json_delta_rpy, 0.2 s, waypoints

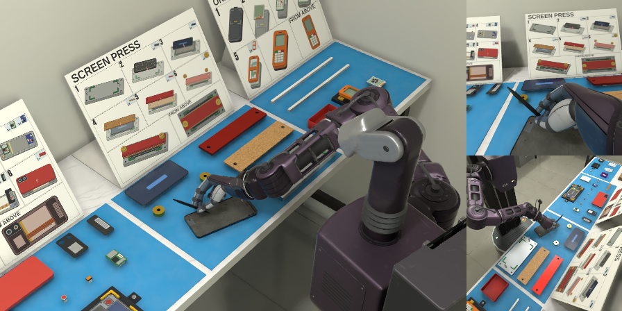R 502 55 37, 14 69 -72, 99 -15 4, 2, tips 13 32 104, 21 47 105, 4 46 104, -8 34 49, -17 32 45. Base. Camera -378 609 1105, 60 -45 -66, -59 -80 0

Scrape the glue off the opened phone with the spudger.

{"arm": {"position": {"x": -10.4, "y": -81.4, "z": -0.3}, "rotation": {"roll": -0.1, "pitch": -0.1, "yaw": 0.6}, "grip": 0.00, "thumb": {"thumb_x": 2.3, "thumb_y": 22.9, "thumb_z": -10.2}, "index": {"index_x": -3.2, "index_y": -11.1, "index_z": -4.9}, "middle": {"middle_x": 0.1, "middle_y": -10.2, "middle_z": -5.2}, "ring": {"ring_x": -0.1, "ring_y": 0.2, "ring_z": -0.5}, "little": {"little_x": 0.5, "little_y": -0.1, "little_z": 0.2}}}
